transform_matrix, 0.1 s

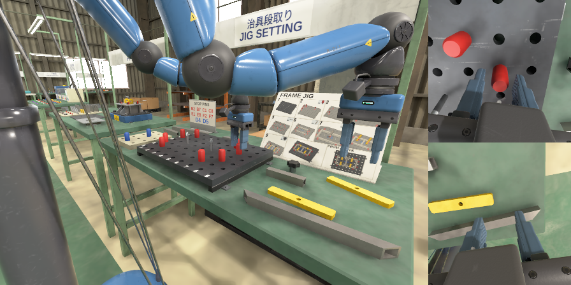R 397 -500 162, 0 0 -100, 0 -100 0, 42. L 491 -116 80, 0 0 -100, -20 -98 0, 40. Base. Camera -103 -557 306, 69 66 -29, 69 -72 0
right matrix: 1.000 0.000 -0.002 0.397 0.000 -1.000 0.000 -0.500 -0.002 0.000 -1.000 0.162; gripper: 0.042
left matrix: 0.979 -0.204 -0.001 0.491 -0.204 -0.979 -0.004 -0.116 0.000 0.004 -1.000 0.080; gripper: 0.040
base: 0.000 0.000 0.000

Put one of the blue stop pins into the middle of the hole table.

right matrix: 1.000 0.000 0.000 0.397 0.000 -1.000 0.000 -0.500 0.000 0.000 -1.000 0.162; gripper: 0.043
left matrix: 0.979 -0.204 -0.001 0.489 -0.204 -0.979 -0.002 -0.097 0.000 0.003 -1.000 0.109
